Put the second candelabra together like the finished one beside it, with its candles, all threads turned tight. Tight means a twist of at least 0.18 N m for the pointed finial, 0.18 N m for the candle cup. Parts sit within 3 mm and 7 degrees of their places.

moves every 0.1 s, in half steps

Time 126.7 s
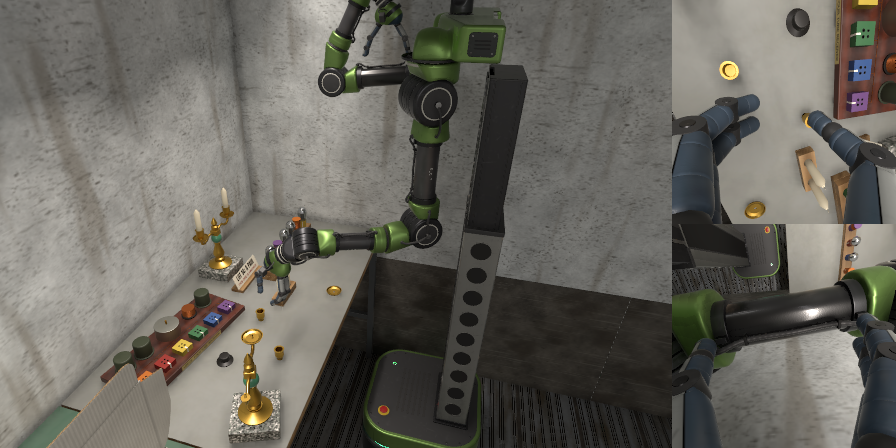C529 R547561651500600500404500528126t500425646i512574647m488574647e502586663 L450719524471595492420480557045t500532646i512469647m488470647e565666536

L448602597510492468500
L448602594510492465500
L449600592510492465500
L453590585509492470500
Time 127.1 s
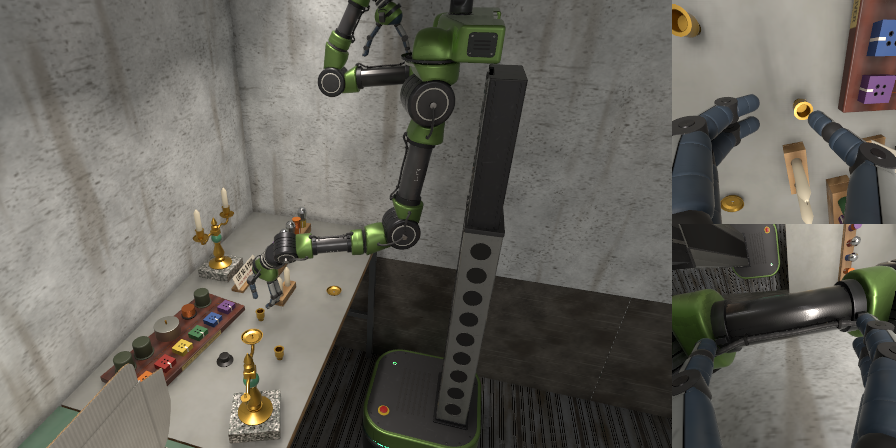C529 R546561651500600500404500528126t500425646i512574647m488574647e502586663 L442735538488599497415492553045t500532646i512469646m488470647e549665535

L462574570508494475500
L475552549504496483500
L487528529
L496512514502498496500
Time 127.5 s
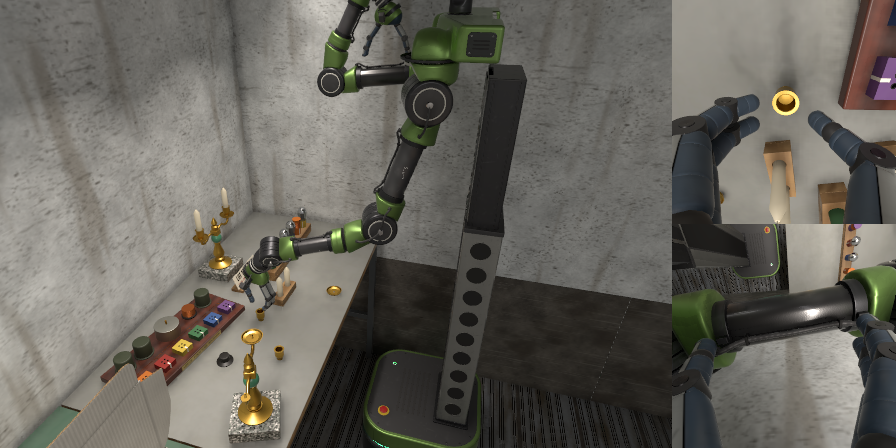C529 R546561651500600500404500528126t500425646i512574647m488574647e502586663 L437745548500600499414500550045t500532646i512469646m488470647e535662536

L501502504
hold
hold
hold
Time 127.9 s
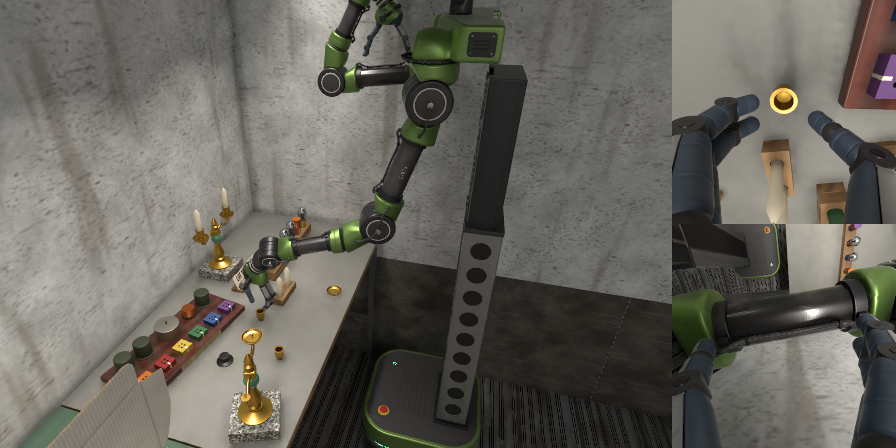C529 R547561651500600500404500528126t500425646i512574647m488574647e502586663 L437746548500600500413500550045t500532646i512469646m488470647e534662536

hold
hold
L500498497
hold
hold
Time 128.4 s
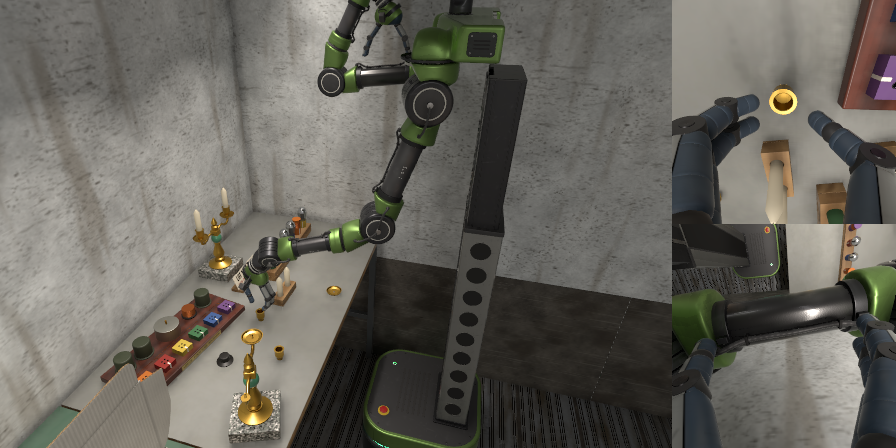C529 R546561651500600500404500528126t500425646i512574647m488574647e502586663 L437746548500600500413500550045t500532646i512469646m488470647e534662536

hold
hold
L500518500
L500536500
